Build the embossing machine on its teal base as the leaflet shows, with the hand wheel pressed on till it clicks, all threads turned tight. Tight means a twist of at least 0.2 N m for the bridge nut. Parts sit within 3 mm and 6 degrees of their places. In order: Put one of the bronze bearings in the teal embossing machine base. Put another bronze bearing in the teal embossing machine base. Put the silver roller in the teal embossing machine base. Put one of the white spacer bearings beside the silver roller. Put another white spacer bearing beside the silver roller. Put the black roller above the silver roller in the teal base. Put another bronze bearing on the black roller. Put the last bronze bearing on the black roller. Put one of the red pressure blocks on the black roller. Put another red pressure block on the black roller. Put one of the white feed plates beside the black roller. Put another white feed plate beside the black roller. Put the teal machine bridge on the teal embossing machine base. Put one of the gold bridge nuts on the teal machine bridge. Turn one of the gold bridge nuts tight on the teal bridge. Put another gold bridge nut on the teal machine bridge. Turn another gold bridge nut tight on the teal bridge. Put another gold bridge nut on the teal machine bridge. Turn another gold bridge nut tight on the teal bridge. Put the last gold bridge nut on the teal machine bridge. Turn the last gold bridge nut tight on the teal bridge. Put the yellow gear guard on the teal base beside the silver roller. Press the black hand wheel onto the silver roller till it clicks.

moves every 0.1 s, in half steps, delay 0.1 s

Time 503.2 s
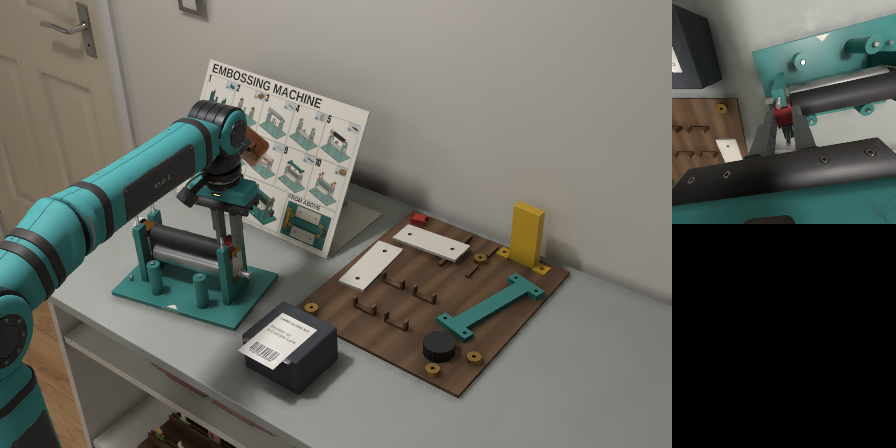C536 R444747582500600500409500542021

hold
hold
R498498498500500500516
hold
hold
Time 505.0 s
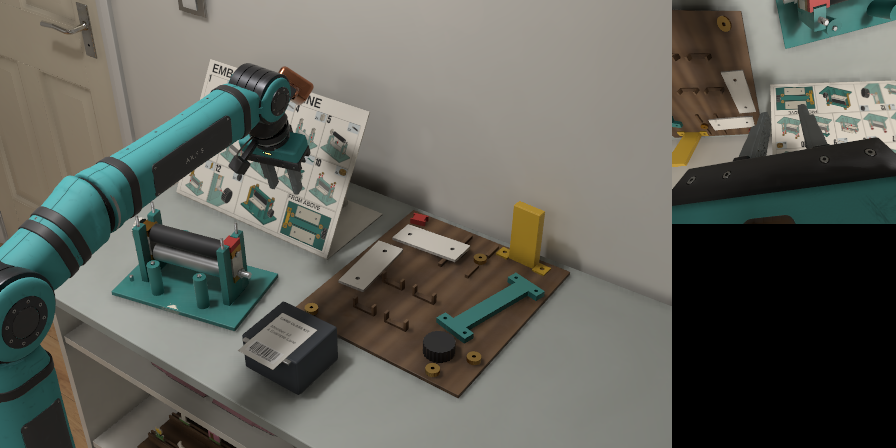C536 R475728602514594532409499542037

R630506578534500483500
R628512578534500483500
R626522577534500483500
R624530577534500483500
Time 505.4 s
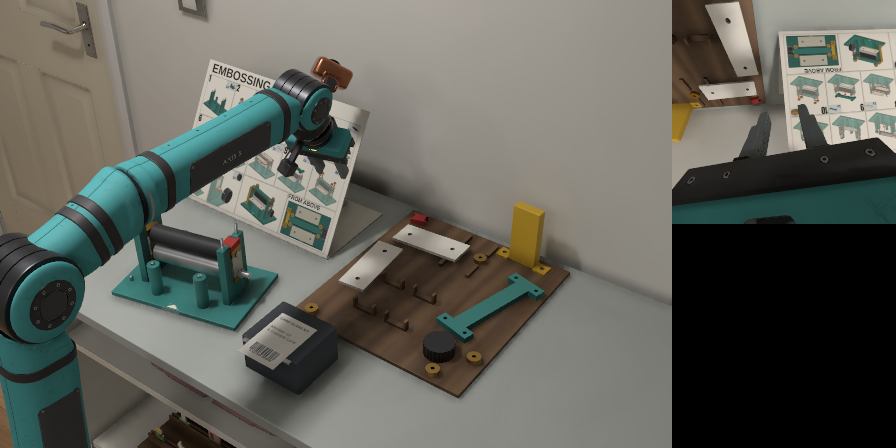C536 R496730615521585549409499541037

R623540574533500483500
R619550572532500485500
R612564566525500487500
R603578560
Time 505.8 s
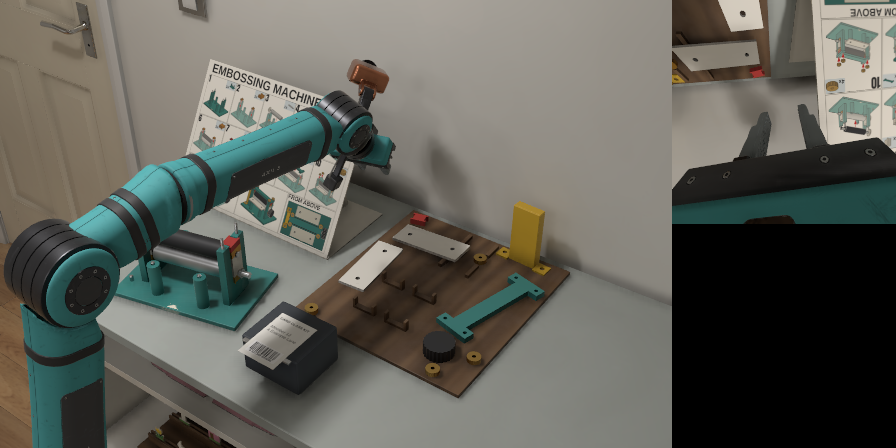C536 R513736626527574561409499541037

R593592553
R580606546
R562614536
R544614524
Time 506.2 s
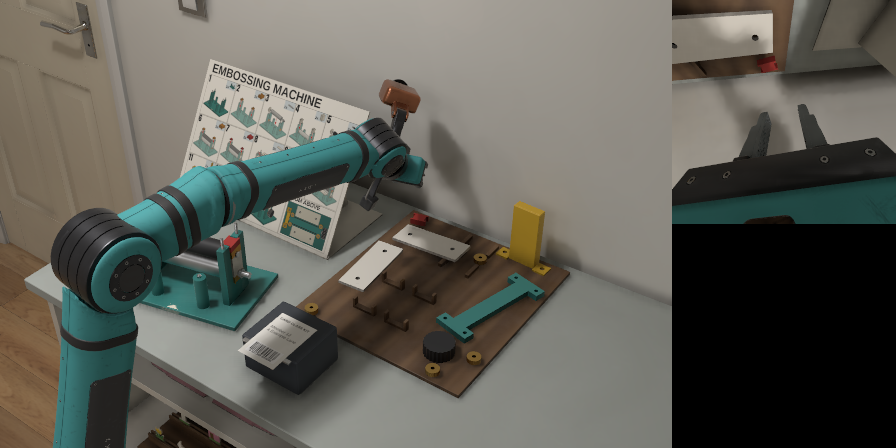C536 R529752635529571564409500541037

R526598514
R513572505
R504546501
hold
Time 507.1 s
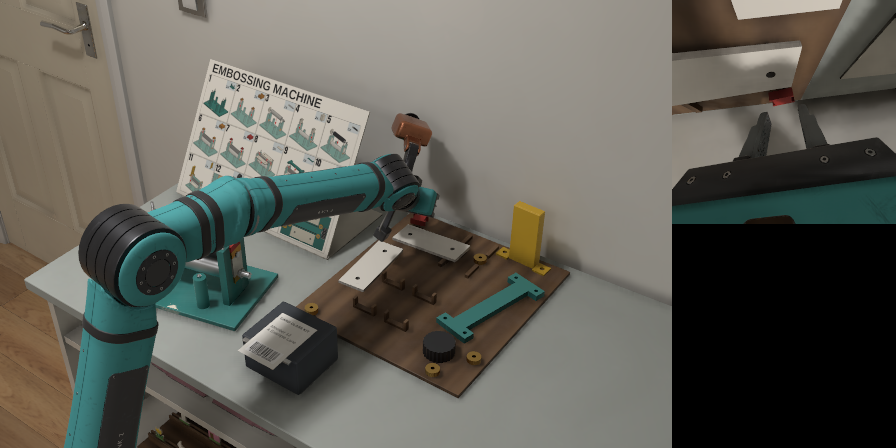C536 R534770637529571564409500541037

R498522500
R498528500
R496524499
R496518499500502500500
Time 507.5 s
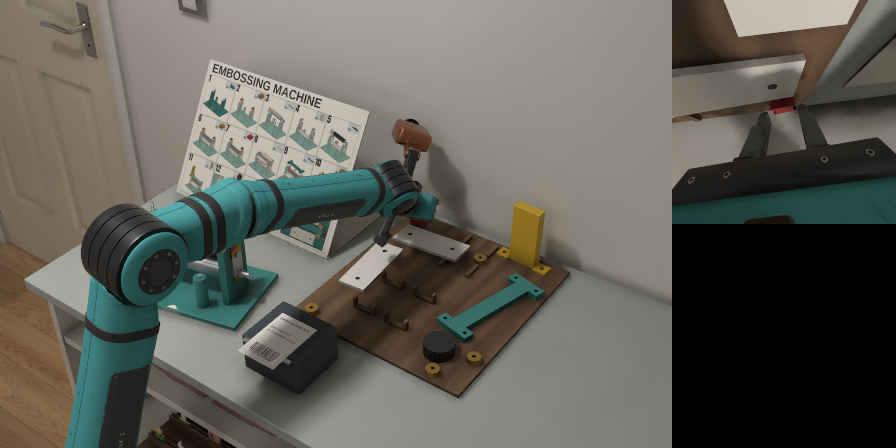C536 R534774637529571564409500541037

hold
hold
R498500498
R498498498
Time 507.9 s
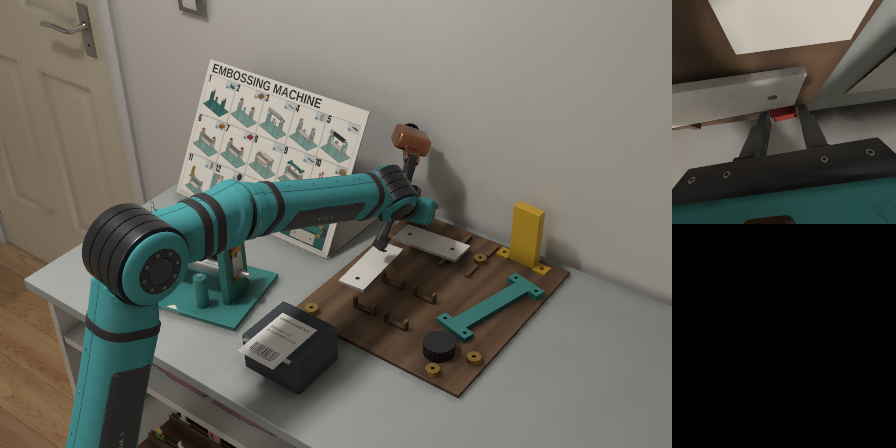C536 R534775637529571564409500542037

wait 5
R496496499
hold
hold
R498496500500500500463
hold
hold
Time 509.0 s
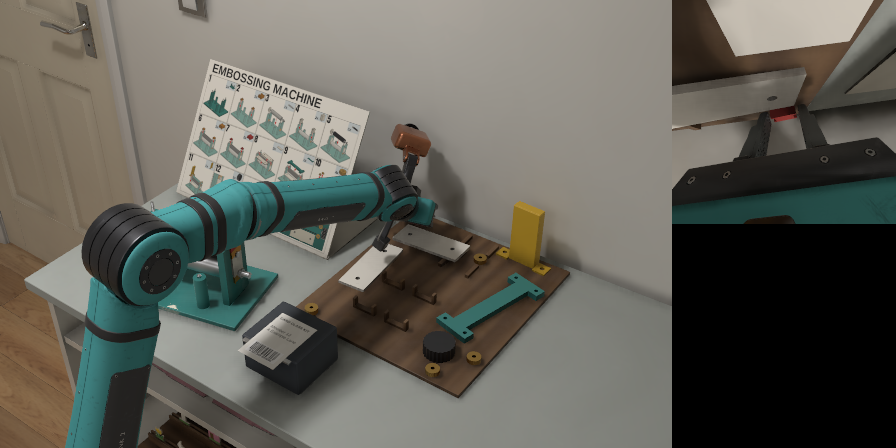C536 R533775637529571564409500542031

hold
R498490498
R498478498
R497454497
R493426496500498500500
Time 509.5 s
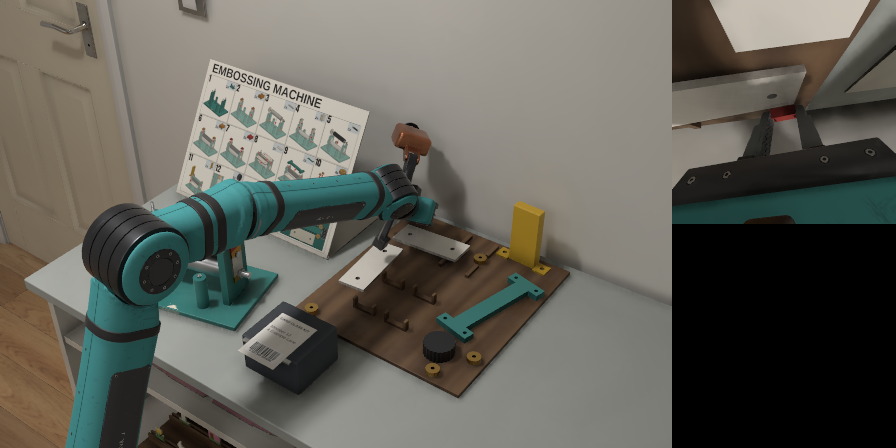C536 R534774637529571564409500542031

R486398491
R477376485500496498500
R461368475500496498500
R444370467500494500500
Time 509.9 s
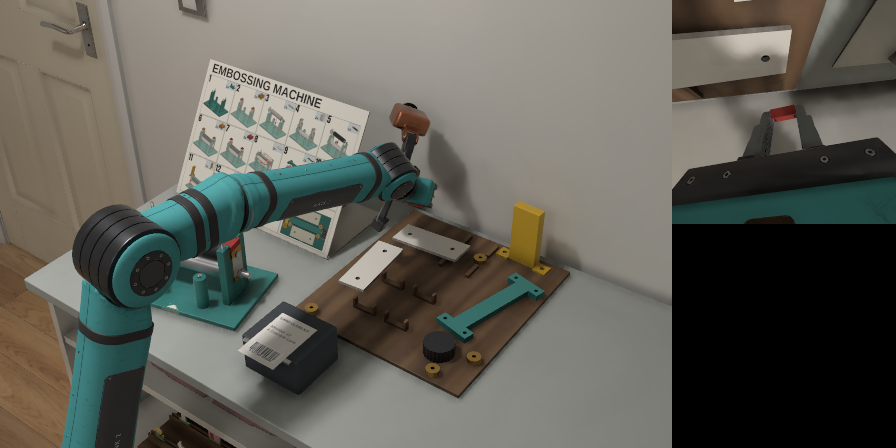C536 R531758636529571564409500541031

R428380457
R412396446500494500500
R397418436
R387442430500494500500
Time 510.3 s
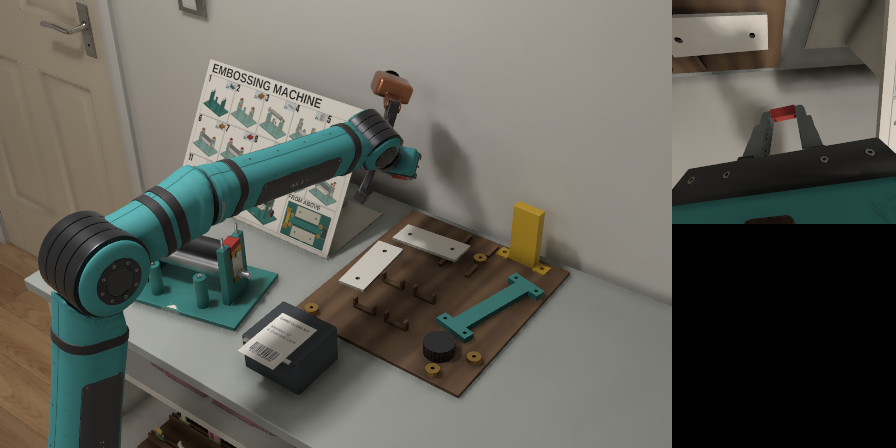C536 R520740629527571565407500538031

R379468426
R377496426500494500500
R379522426
R385548429500494500500
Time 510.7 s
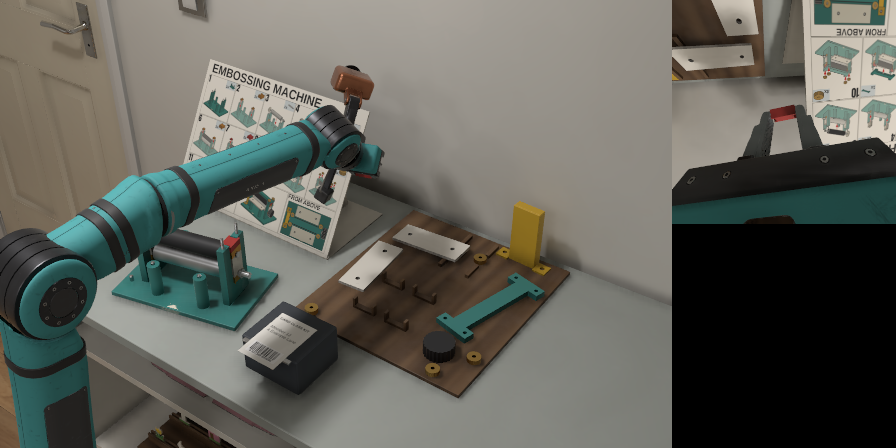C536 R501735617526570566407500536031

R393572435
R406592442500494502500
R423610450
R437624459500494502500
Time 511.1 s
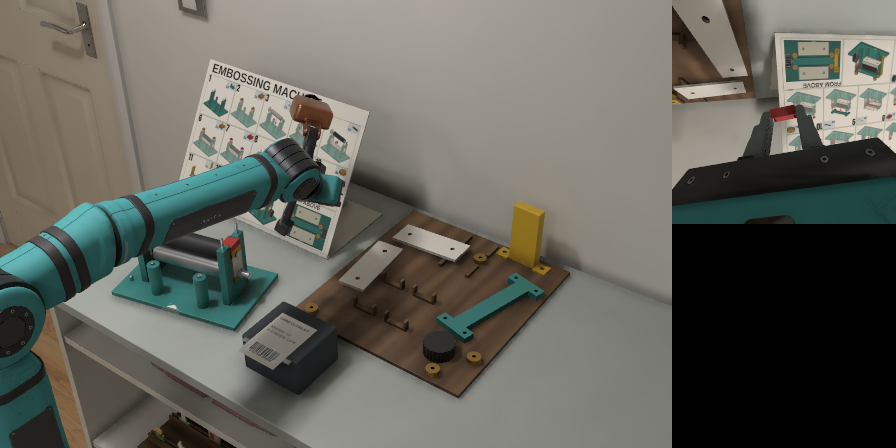C536 R484747607524570567406500533031

R453626471
R467622480498496500500
R480602487498496500500
R490576492
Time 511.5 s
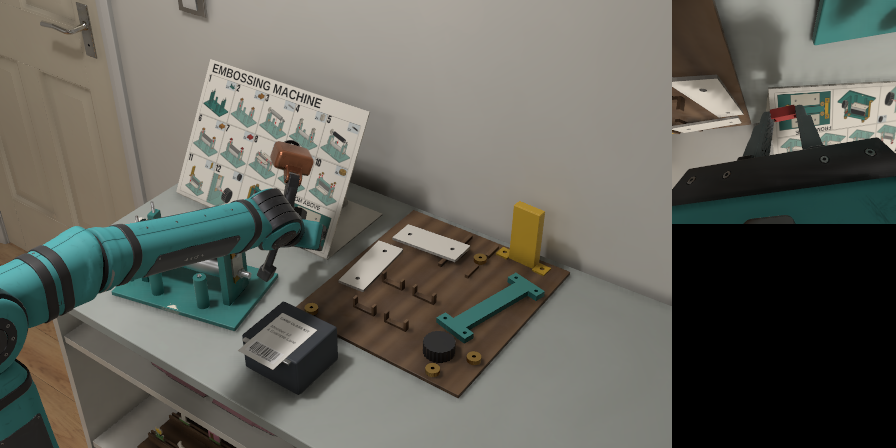C536 R477767603522570567405500531031

R495550495
R499528496
R498518498
hold
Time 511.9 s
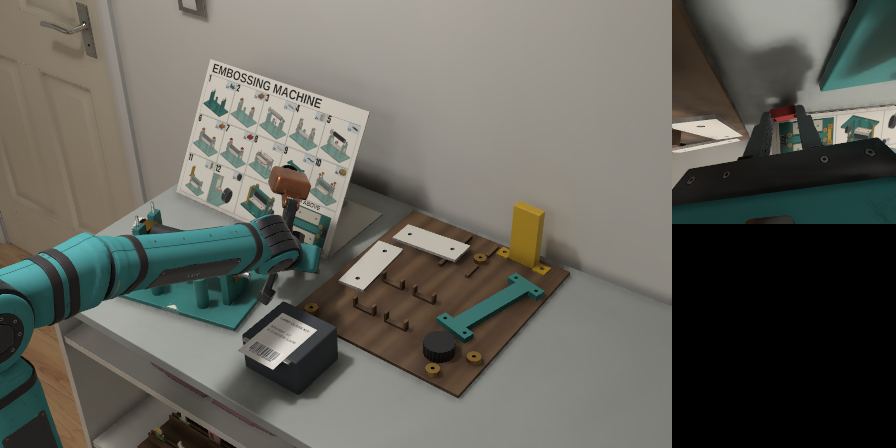C536 R476776602521571567405500530031

R498504498
hold
hold
hold
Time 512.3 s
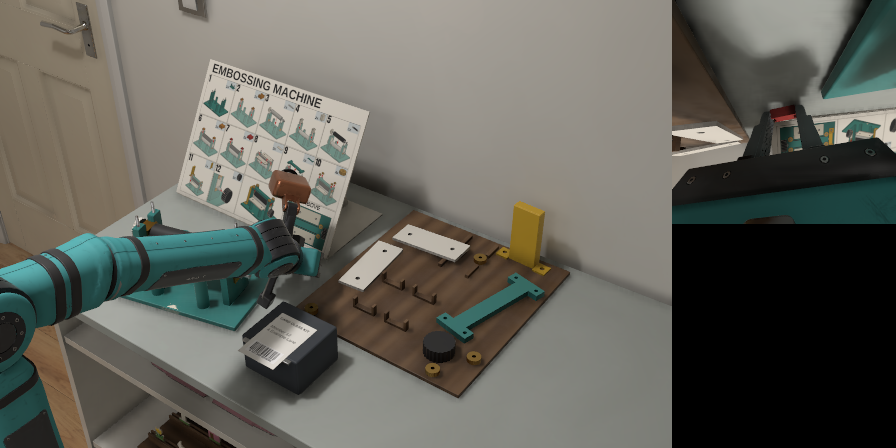C536 R476777602521571567404500530031

R498498500500500500510
R498498500500500500509
hold
hold
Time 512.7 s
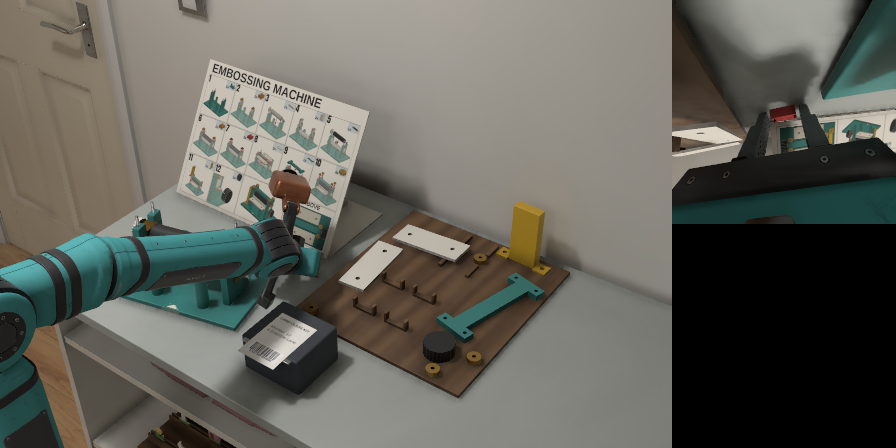C536 R476777602521571567404500530040

R498494498
R498484498
R498468498
R498438498
R498414498500502500500
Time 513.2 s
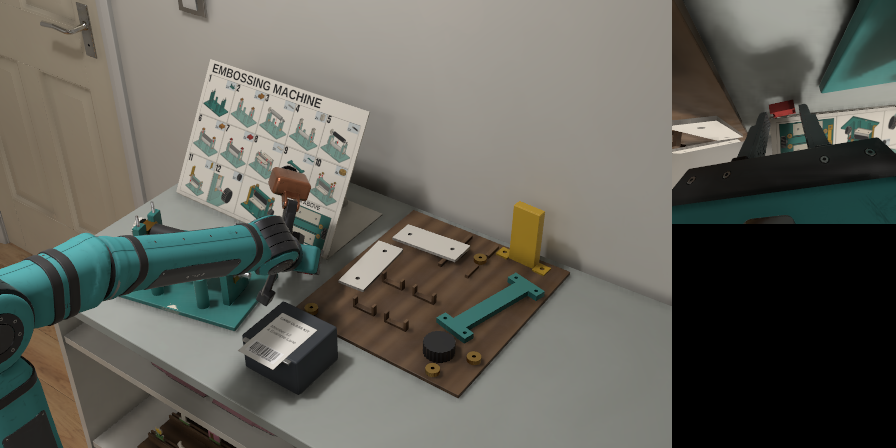C536 R476773602521571567404500530040

R500412498493514503500
R503422497487530505500
R503434495480542508500
R506440493477552511500
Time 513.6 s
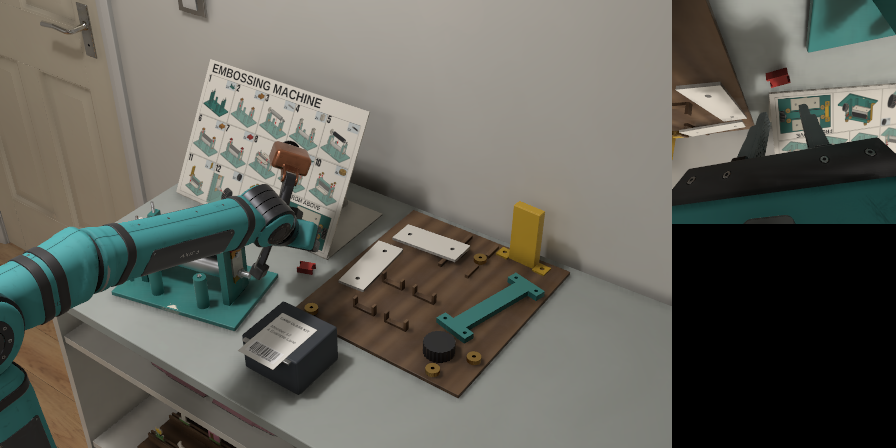C536 R476761602527576560409500541040

R506440491477560513500
R506436491476568517500
R504432491475572521500
R503434495476570523500
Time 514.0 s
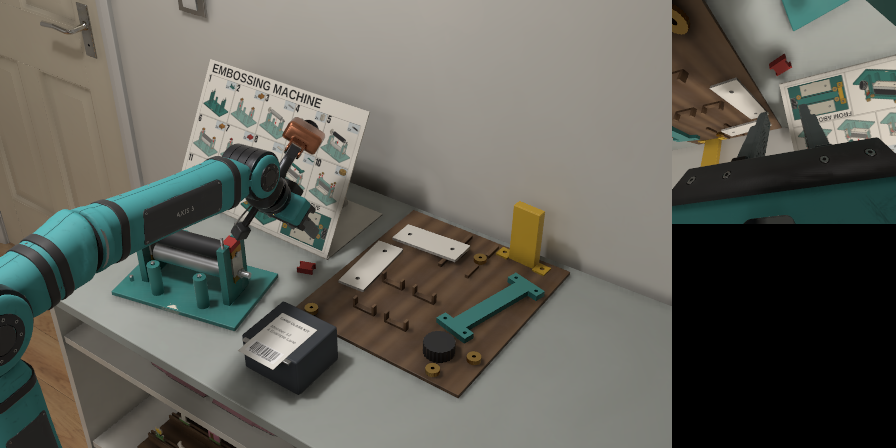C536 R477752601535584541425499566040

R502442498478566524500
R501462504483556521500
R500486508487548520500
R500516508491550523500
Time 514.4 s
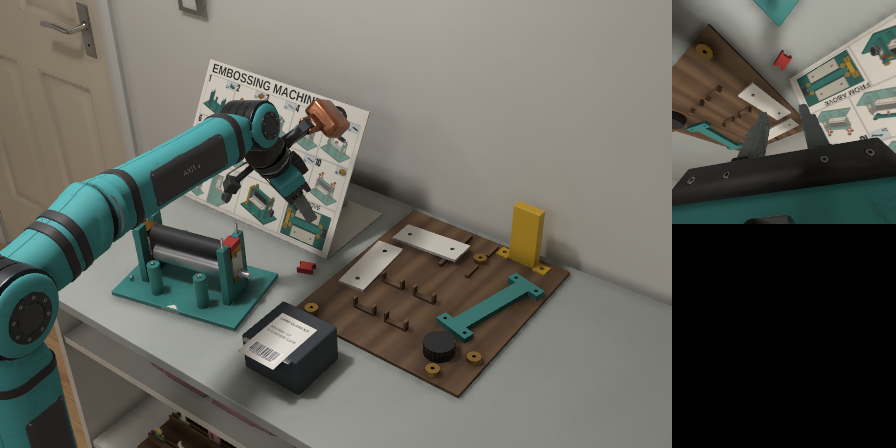C536 R478744601534593517456500590040

R499540506490556526500
R495558503491564531500
R494568501494570536500
R492572500498574536500
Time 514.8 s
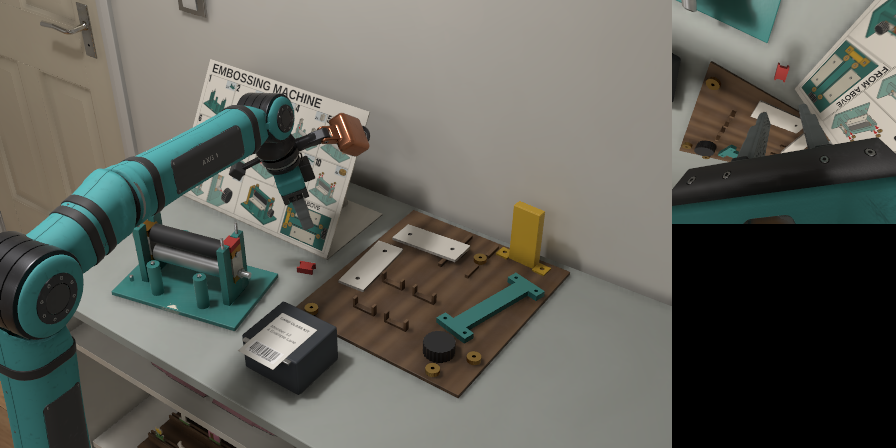C536 R477752602521598503489499599040

R492572500502574537500
R491576502501562531500
R494580501503544523500
R494574501501524513500
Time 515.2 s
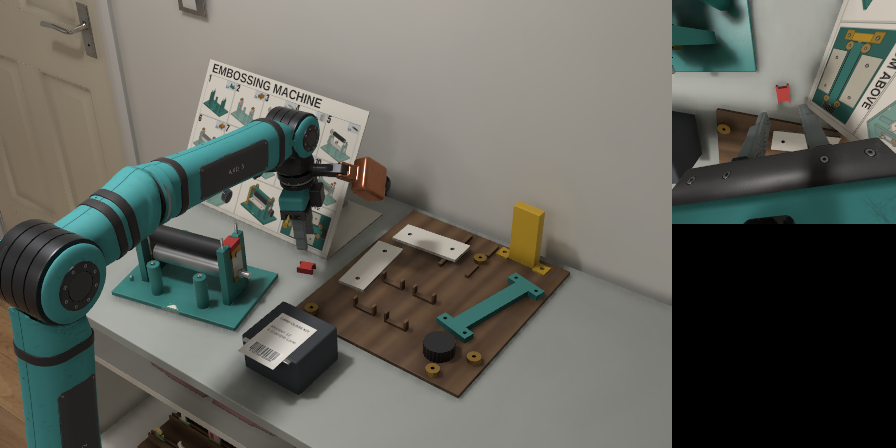C536 R476765603503600499526500597040

R496558499
R498536500
R498518500500502500500
hold
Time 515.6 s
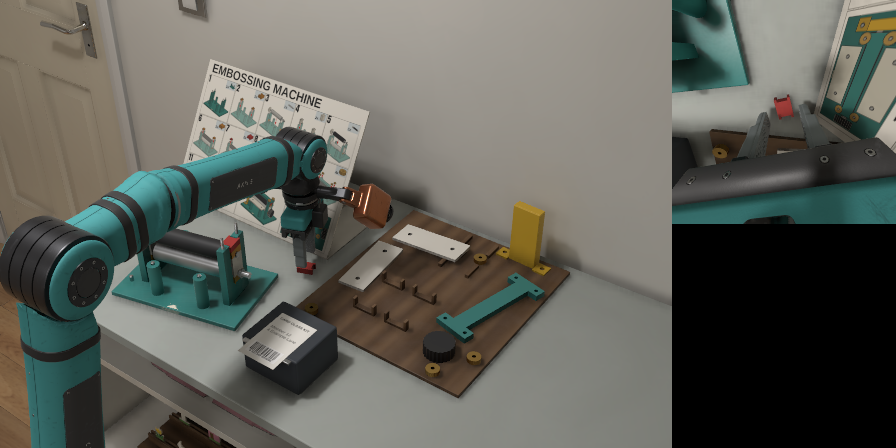C536 R476773603500600500530500595040

hold
hold
R498504498500498500490
R498510498
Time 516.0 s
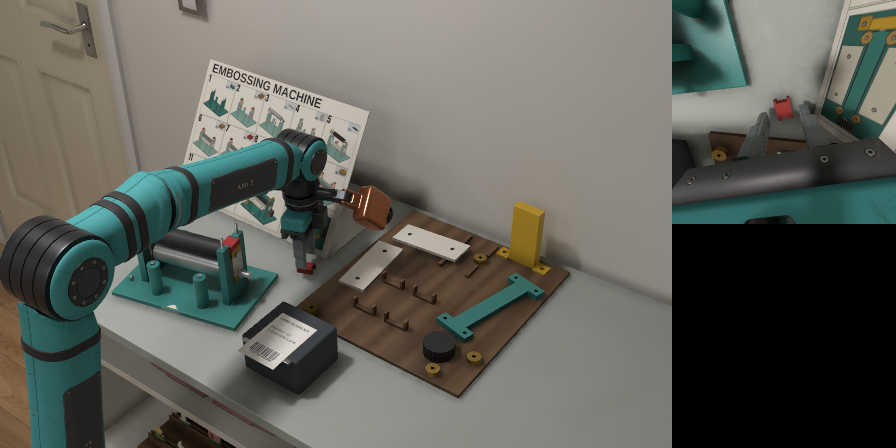C536 R476773603500600500531500595030

R498518498
R498520498
R498518498
R498512498
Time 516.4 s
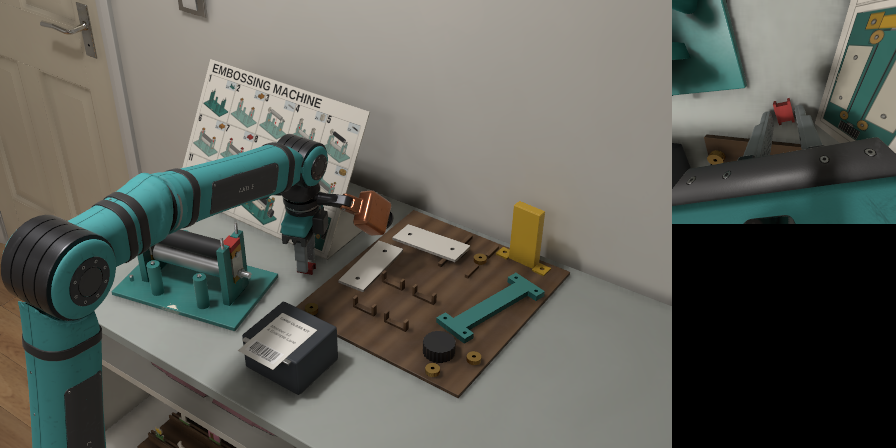C536 R476777602500600500530500595030

hold
R498500500
hold
hold
R498498500500500500470
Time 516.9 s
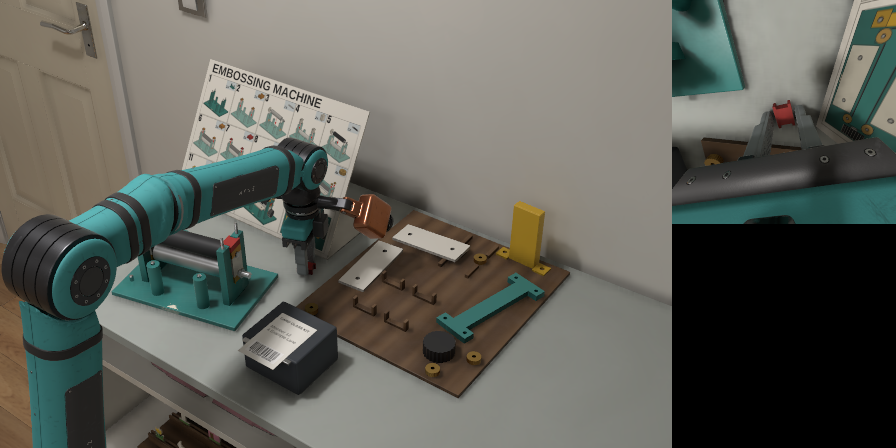C536 R476778603500600500530500595030

hold
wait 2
R498490498
R498480498
R495462497500492500500
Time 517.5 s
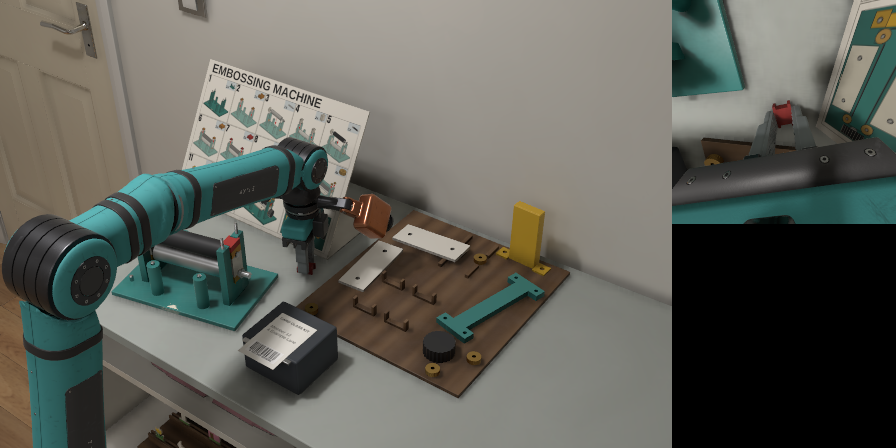C536 R476777603500600500530500595021

R488442497500482498500
R476426499500470500500
R462414498500462500500
R445410498500456500500
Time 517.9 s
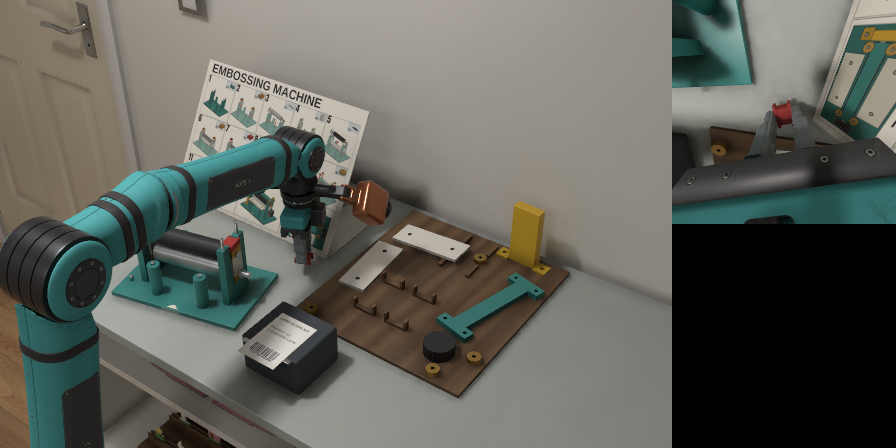C536 R475770602501600500522500598021

R433412497500454500500
R423416497500452500500
R416422498500452500500
R413428497500452502500
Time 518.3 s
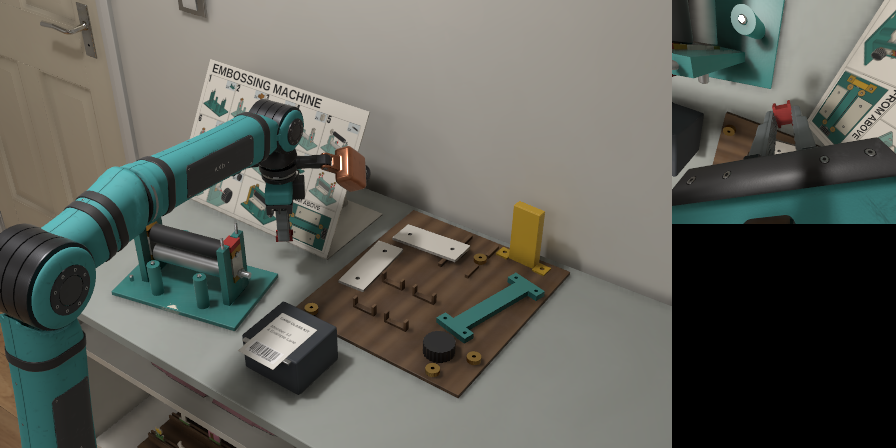C536 R465756602501600500497500600021

R409432496502452502500
R407436496502452502500
R402440497500452500500
R400446496500452500500
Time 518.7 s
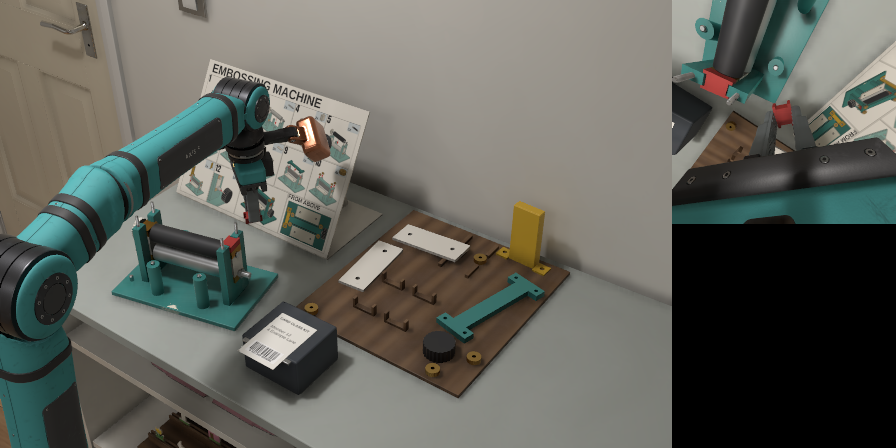C536 R451745602501600500470500595021

R398450496500452502500
R397454495500454502500
R394460497500454502500
R392466497500452502500
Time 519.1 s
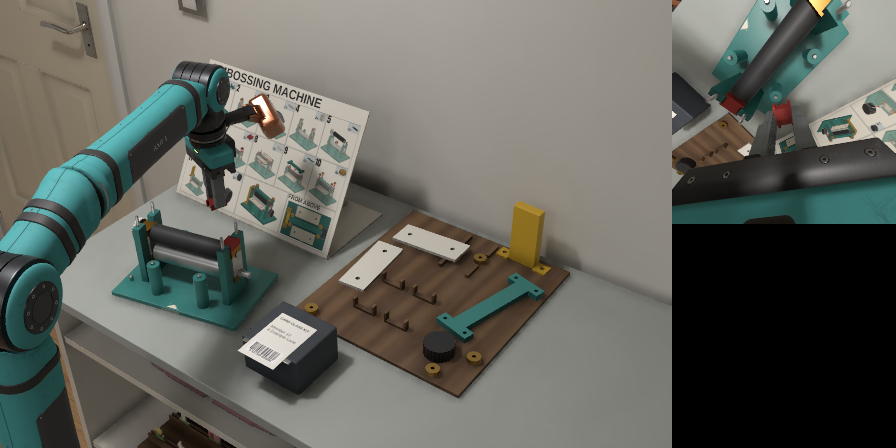C536 R432736602501600500442501582021

R390472496502452502500
R390486496502452502500
R392502497502454502500
R404522497500456500500
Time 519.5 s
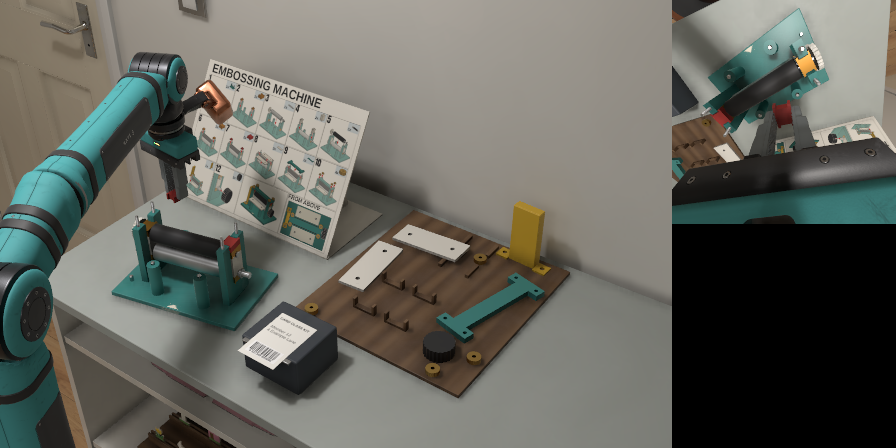C536 R415732601501600500422501563021

R429544498500458502500
R455554498500468502500
R478552497500480502500
R491536496
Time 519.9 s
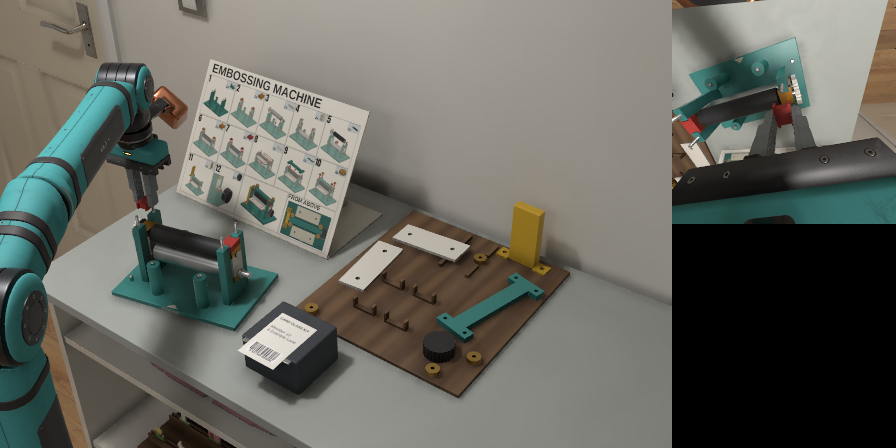C536 R403739601501600500410501544021

R497520497
hold
R500500498
R500498498
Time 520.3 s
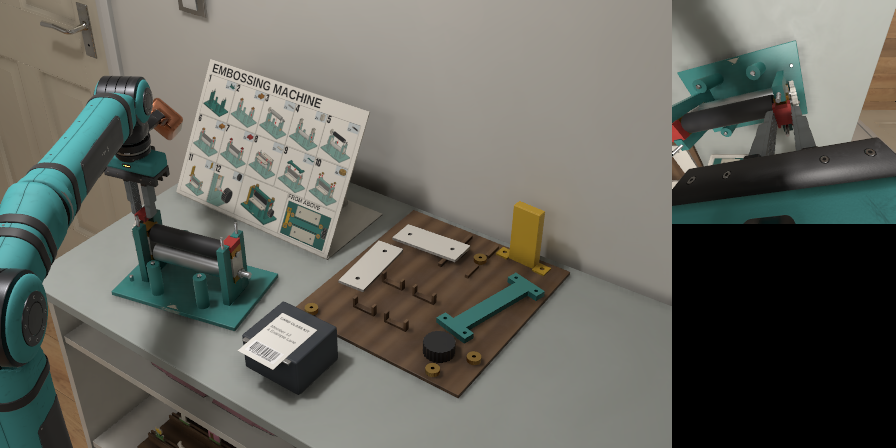C536 R403743601500600500409500542021

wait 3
R500498498
R503498497
hold
hold
R500498498
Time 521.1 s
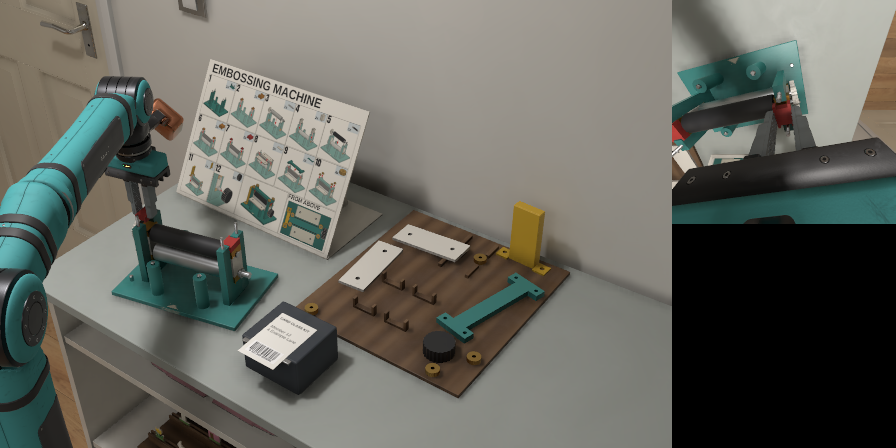C536 R403743601500600500409500542021

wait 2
R500504498
R500510498
R498510498
R498506498
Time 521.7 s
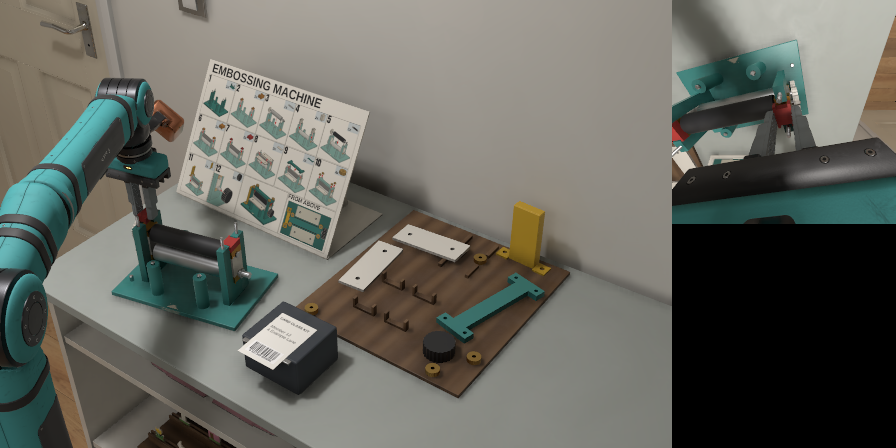C536 R403744601500600500409500542021

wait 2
R500498498
hold
R500500498
R500506498
R500510498
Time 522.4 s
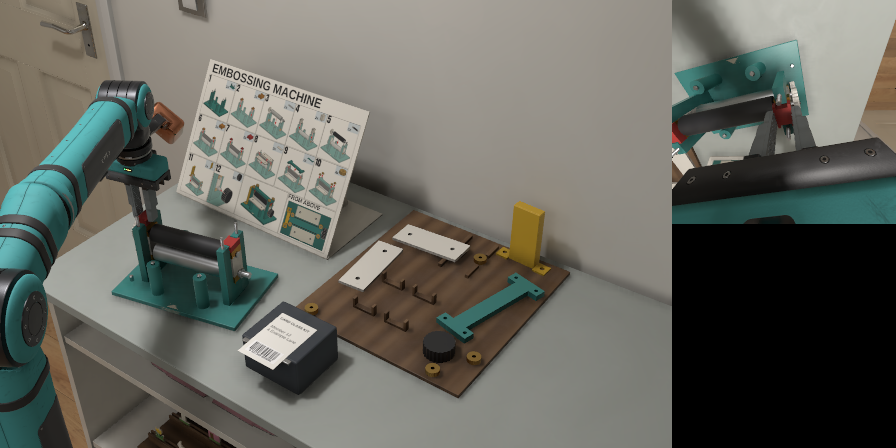C536 R403745601500600500409500542021

R500512498
R500510498
hold
hold
